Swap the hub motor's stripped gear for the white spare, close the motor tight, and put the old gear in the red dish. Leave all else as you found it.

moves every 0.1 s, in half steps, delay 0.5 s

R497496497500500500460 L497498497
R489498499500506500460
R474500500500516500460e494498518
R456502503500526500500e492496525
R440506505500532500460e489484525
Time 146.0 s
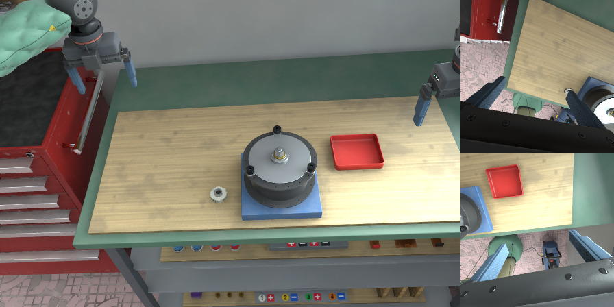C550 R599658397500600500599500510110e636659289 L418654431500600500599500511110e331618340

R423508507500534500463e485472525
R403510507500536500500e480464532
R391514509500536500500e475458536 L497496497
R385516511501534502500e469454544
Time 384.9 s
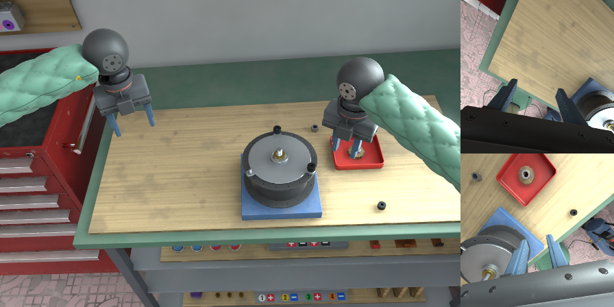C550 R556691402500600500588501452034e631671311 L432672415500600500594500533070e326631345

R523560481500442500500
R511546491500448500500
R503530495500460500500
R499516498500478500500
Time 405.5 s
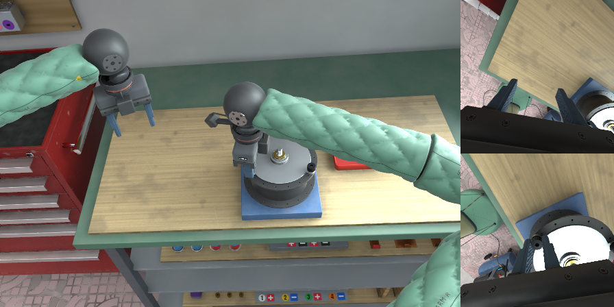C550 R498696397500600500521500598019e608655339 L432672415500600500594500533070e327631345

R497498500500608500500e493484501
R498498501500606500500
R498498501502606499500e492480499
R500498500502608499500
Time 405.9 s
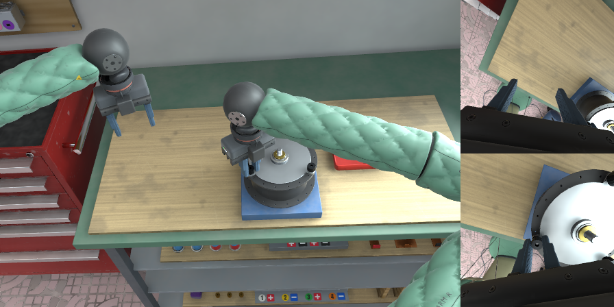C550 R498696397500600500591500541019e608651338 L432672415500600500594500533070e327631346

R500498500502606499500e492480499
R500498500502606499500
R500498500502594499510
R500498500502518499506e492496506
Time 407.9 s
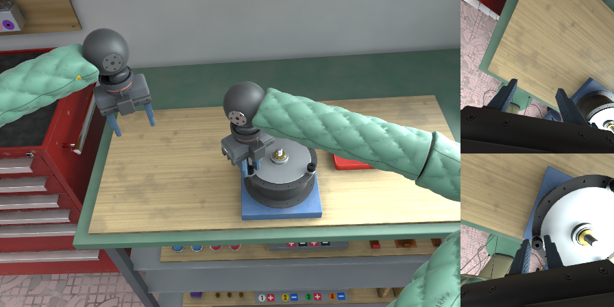C550 R498696398500600500583500556025e608653339 L432673415500600500594500533070e326631345

R497498497500392500500
R499496498500394500500e495516512
R499496498500392500500
R497496497500390500500e493518514
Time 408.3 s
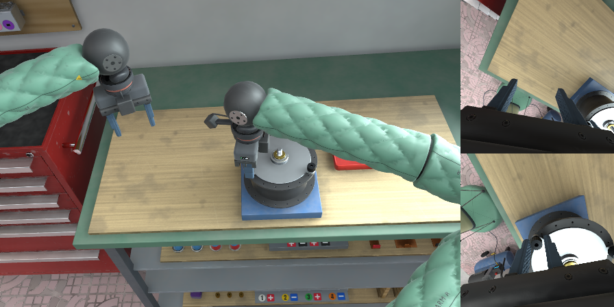C550 R498696398500600500505500600025e609657340 L432673415500600500594500533070e326631345

R497498497500392500500
R497498497501392502500e496520511
R499498498501394502500
R500496497500394500500e495520512
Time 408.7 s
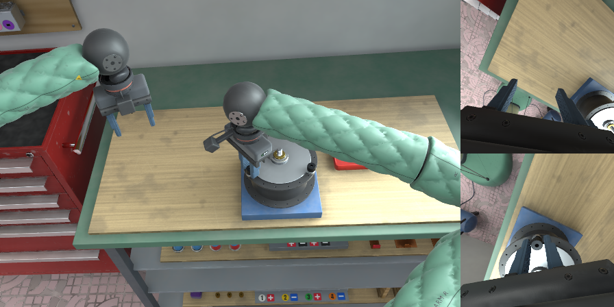C550 R498696398500600500431500572025e609660341 L432673415500600500594500533070e326631345

R499496498500400500500
R497496497500436500500
R497498497
R497496497502498499500
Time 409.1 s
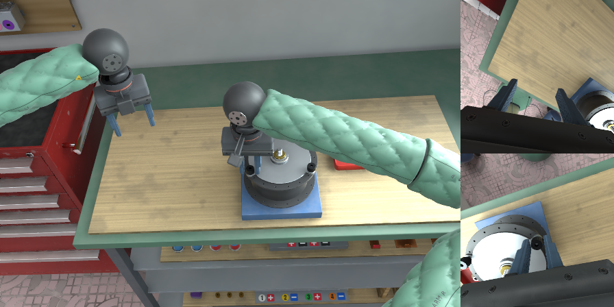C550 R498696398500600500400500498025e608664343 L432672415500600500594500533070e326631345

hold
R499496498500508500475e497496503
R499496498500546500500e494490502
R499496498500586500500
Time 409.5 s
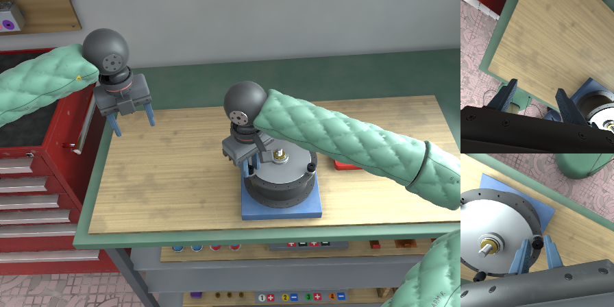C550 R498696398500600500422499438025e608667344 L432673415500600500594500533070e326631345

R499498498500606500500e498494501
R499498498500610500500
R499498498500608500500e499488498
R499498498500608500500
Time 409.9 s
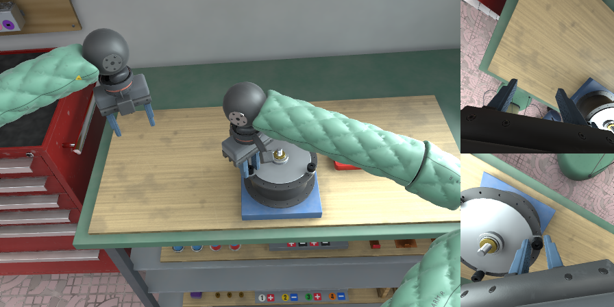C550 R498696398500600500422500437025e608666344 L432673415500600500594500533070e326631345

R499498498500610500500e494484499
R499498498500608500500
R499498498502606499500
R499498498502608499500e496488501
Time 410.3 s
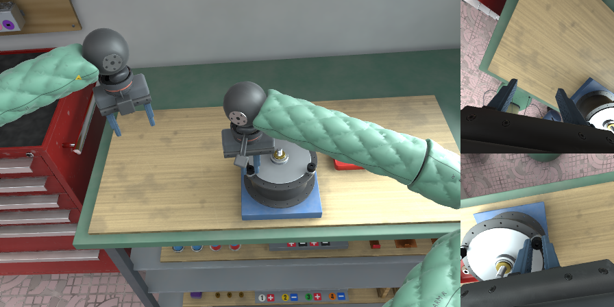C550 R498696398500600500400500494018e609664343 L432672415500600500594500533070e326631345

R499498498500610500500
R499498498500610500500e493482501
R499498498500608500500
R499498498500608500500e493484501
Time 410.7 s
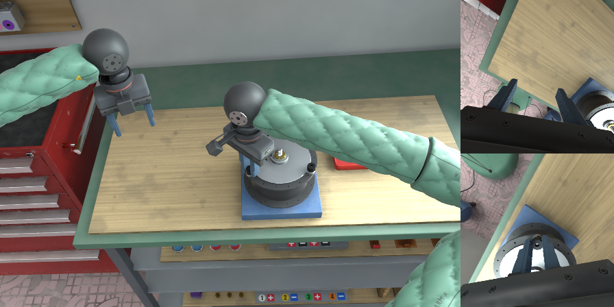C550 R498696398500600500435500576018e609660341 L432672415500600500594500533070e327631345

R499498498500608500500
R497498500500608500500e491484502
R499498498500610500500
R499498498500610500500e488482502
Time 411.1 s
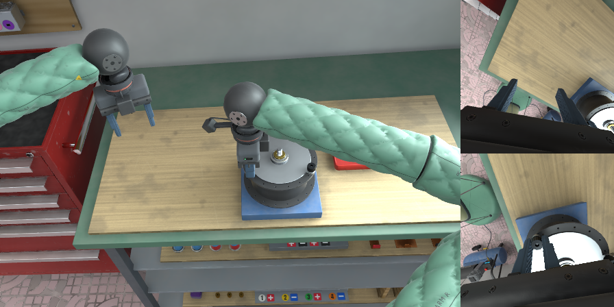C550 R498696397500600500502500600018e609657340 L432672415500600500594500533070e327631345

R499498498500610500500
R499498498500608500500e490480500
R499498498500610500500
R499498498500608500500
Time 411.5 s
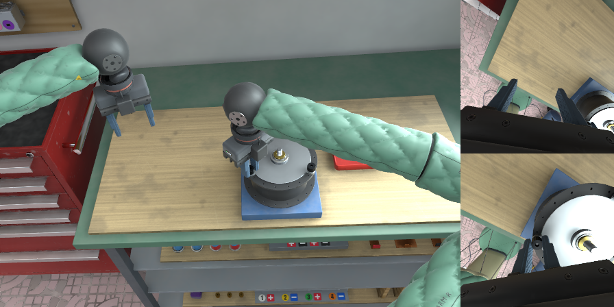C550 R498696397500600500574500567018e608653338 L432673415500600500594500533070e327631346

R497498497500588500500e491486502
R497496497500564500500
R497496497500546500500
R497496497500530500500
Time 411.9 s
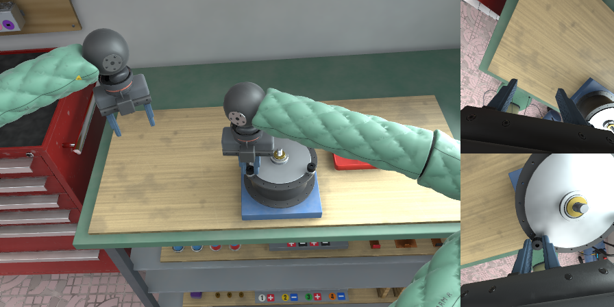C550 R498696398500600500600500492019e608648337 L432673415500600500594500533070e327631345

R497496497502518499500
hold
hold
R499496498500522500500
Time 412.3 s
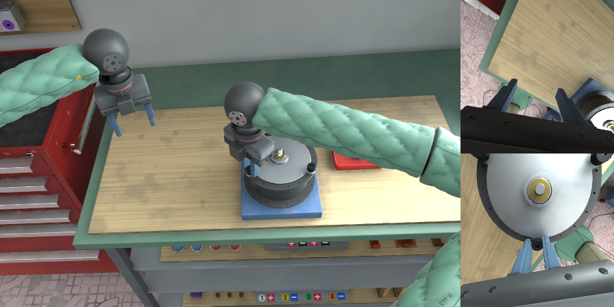C550 R498696398500600500567500425019e608645335 L432673415500600500594500533070e327631345

R499496498500542500500e491492505
R497496497500546500500
R496496498500540500500
R499496498500532500500
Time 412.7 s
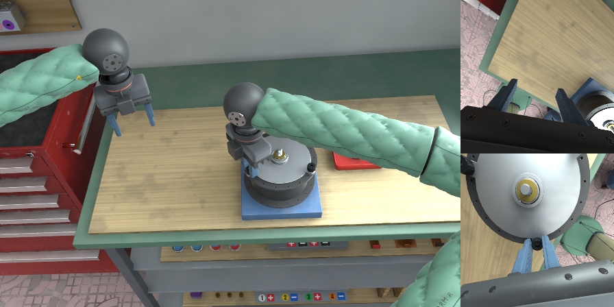C550 R498696398500600500555500417018e607644335 L432673415500600500594500533070e326631345

R499496498500522500500
R499496498500512500500
hold
hold
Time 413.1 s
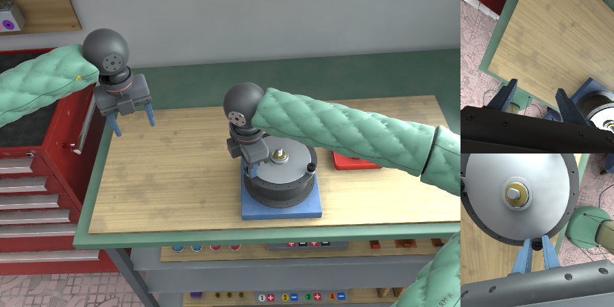C550 R498696398500600500535500406019e607643334 L432672415500600500594500533070e326631345

R499496498500502500514
hold
hold
hold
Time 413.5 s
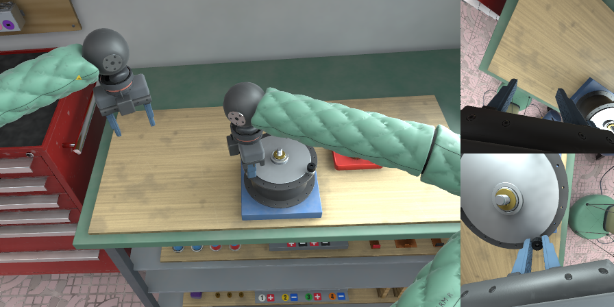C550 R498696398500600500519500402019e607642334 L432672415500600500594500533070e327631345

R497496497
R497492497
R497486497500498500500
R497480497500488500500
R500472500500476500503e492494506
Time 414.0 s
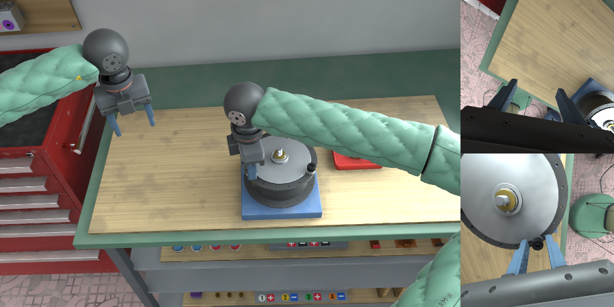C550 R498696398500600500518500402031e607642334 L432673415500600500594500533070e327631345

R506460508500466500500e494494505
R516452520502460499500e495500507
R534458542500458500500e499510508
R551466562500456500500e500516510
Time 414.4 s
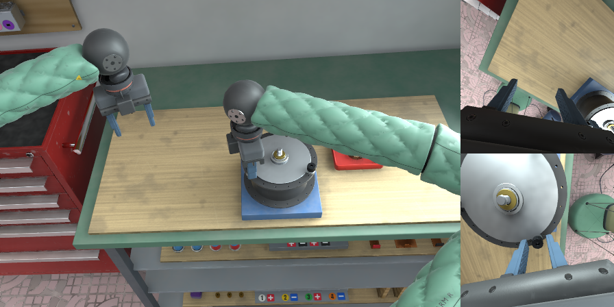C550 R498694398500600499520500402033e607642334 L432673415500600500594500533070e327631345

R566478580500456500500e499520514
R575490591502456499500e497524518
R576504596502458499500e495526522
R575516594502458499500e490526526
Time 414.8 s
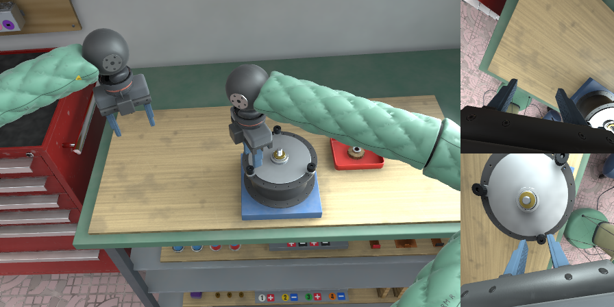C550 R501686401500600500545500411036e607641334 L432672415500600500594500533070e326631345

R572526591502456499500e489528530
R571536589502458499500e485530533
R571550587502458499500e485532533
R565562579502458499500
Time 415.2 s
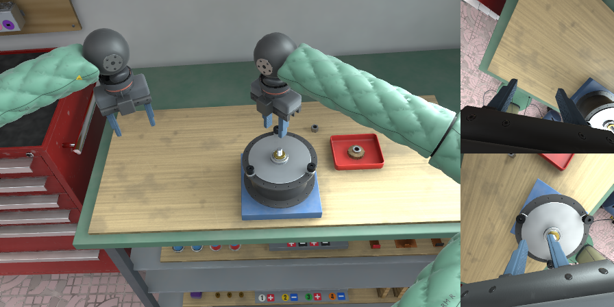C550 R516683420500600500572500430036e608644334 L432673415500600500594500533070e327631345

R555570566502456499500
R540576552502456499500
R526574535502458499500e489536525
R516566520503458500500e491528520
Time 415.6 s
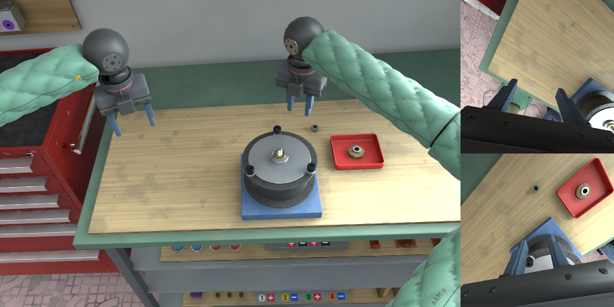C550 R532690441500600499590500457036e607650338 L432673415500600500594500533070e326631345

R506550508502464499500
R501534502502472499500
R499518498500484500500
R499504498
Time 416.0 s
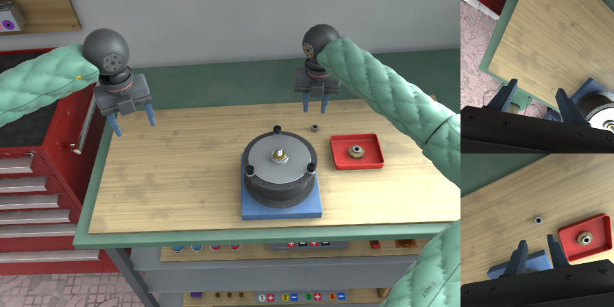C550 R543705453500600499599500484036e606658343 L432673415500600500594500533070e326631345

hold
hold
hold
hold
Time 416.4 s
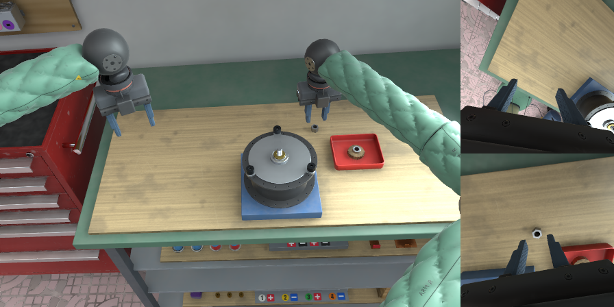C550 R546718457500600500599500513036e606663345 L432672415500600500594500533070e326631345

R497502497
R497508497500498500500
R499516498
R499522498
R499526498
R499526498
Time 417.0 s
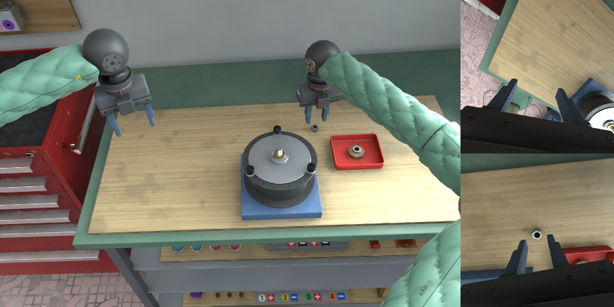C550 R546718457500600500599500514036e606663345 L432673415500600500594500533070e326631345

R497520497
R497510497
hold
hold
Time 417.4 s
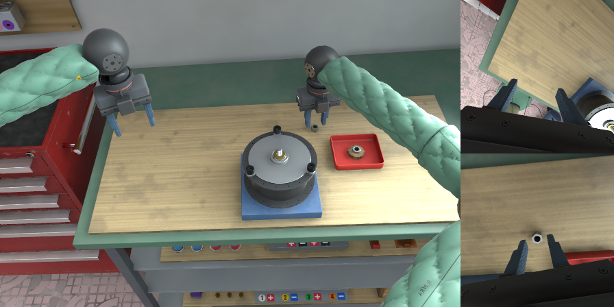C550 R546723457500600499599500515036e607665345 L432673415500600500594500533070e326631345

R499496498500500500464
hold
hold
hold
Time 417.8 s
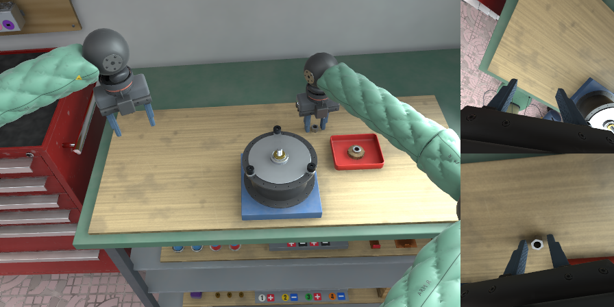C550 R546727457500600500599500515036e607667345 L432673415500600500594500533070e326631345

hold
hold
hold
hold
hold
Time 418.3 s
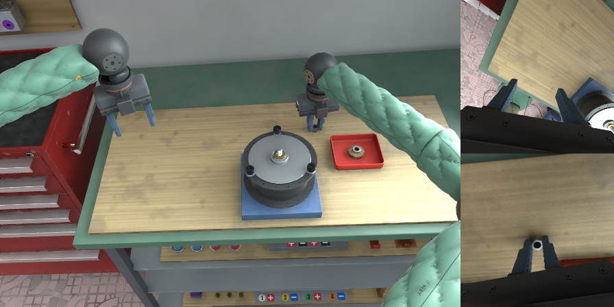C550 R546727457500600499599500515018e607667345 L432673415500600500594500533070e326631345

R499496496
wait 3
R497492497e487498513
R497488497502496499500e487496513
R497482497502474499500e489498512
R500476497500450500500e489500512
R500468497500432500500e489502512
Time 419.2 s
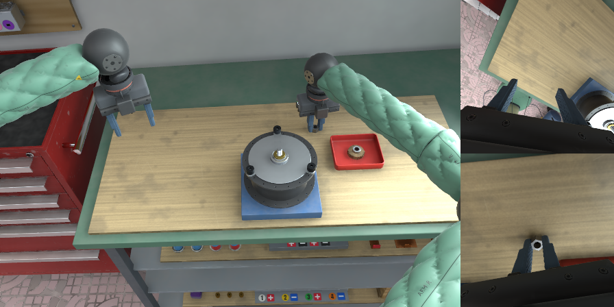C550 R546727457500600499599500515018e607667345 L432673415500600500594500533070e326631345

R499462498500420500500e487500513
R496448495500412500500e487494513
R492434491500412500500e488490510
R485420479500410500500e489486506
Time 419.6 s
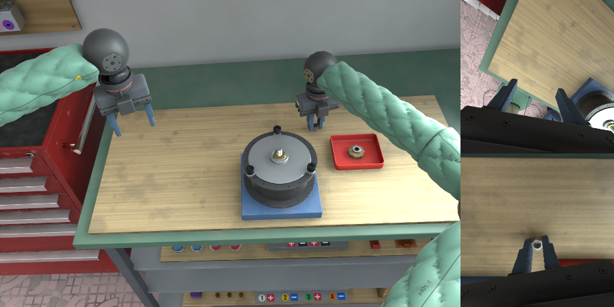C550 R546725456500600500596500528018e607666345 L432672415500600500594500533070e326631345

R478412467500410500500e493482501
R469410450500414500500e497480497
R461412434500412500500e501482494
R451422421500410500500e505486488
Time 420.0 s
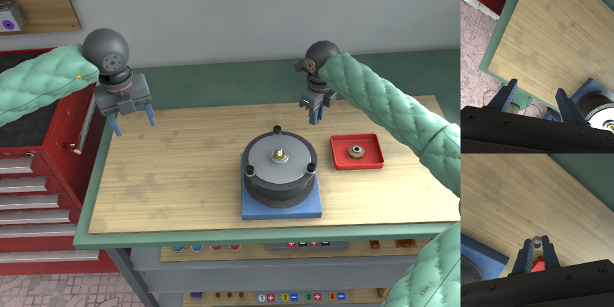C550 R546718456500600500568500573018e607664345 L432672415500600500594500533070e326631345

R449434415500412500500e505492491
R445446411499412498500e505492491
R442456408497412500500e503496495
R444468409498412501500e505500493
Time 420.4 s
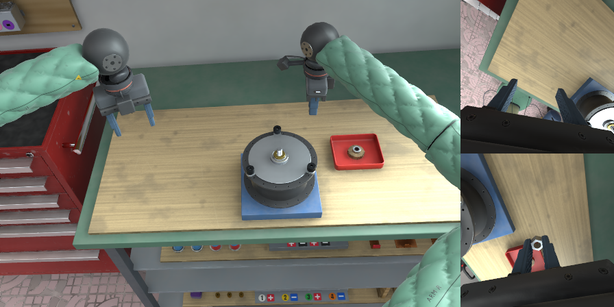C550 R540698448500600500499500600018e608660342 L432672415500600500594500533070e326631345

R447480414498412501500e503504497
R453494424498412501500e501508502
R459506438497412500500
R471516459500424500500
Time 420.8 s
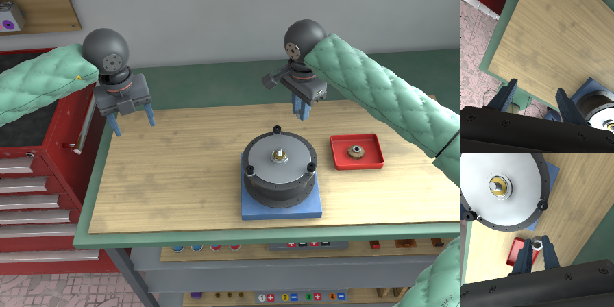C550 R530686432500600501443500582018e611657337 L432672415500600500594500533070e326631345

R484520477500442500500
R494514489498466501500
hold
R497496497500498500500
